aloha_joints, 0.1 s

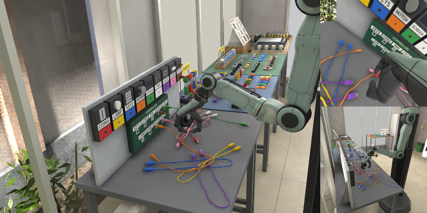R joints 55 0 111 6 -82 -10, 375 -356 939, -7 9 -99, 71 -69 -12, 13, tips 22 34 129, 23 79 131, 8 52 89, -14 48 80. Torso joints 781. Base. Camera 831 767 1550, -26 -89 -36, -95 31 -8
[0.968, 0.007, 1.946, 0.110, -1.436, -0.175, 0.11, 0.022, 0.034, 0.129, 0.023, 0.079, 0.131, 0.008, 0.052, 0.089, -0.014, 0.048, 0.080, 0.781, 0.000, 0.000, 0.000]

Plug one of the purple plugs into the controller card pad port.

[0.924, -0.028, 1.903, 0.161, -1.399, -0.426, 0.11, 0.022, 0.034, 0.129, 0.023, 0.079, 0.131, 0.008, 0.052, 0.089, -0.014, 0.048, 0.080, 0.781, 0.000, 0.000, 0.000]
